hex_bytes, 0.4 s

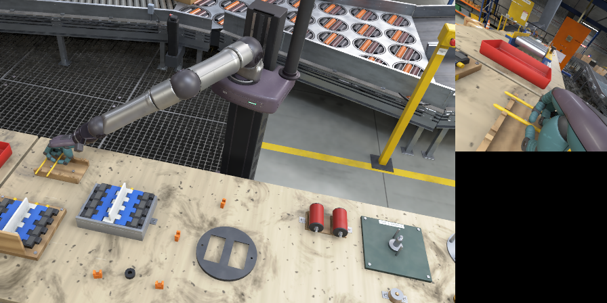R -510 1135 1068, -28 95 -16, -96 -26 14, 0, tips 17 34 106, 19 55 109, 6 44 74, -10 40 66, -21 39 59. Base. Camera 1163, 8 68 73, 99 -11 0

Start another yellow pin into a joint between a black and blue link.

801800806800800800FE780F8307E88117D77EB8027FD7D58018067CE8017FB7D8800800800
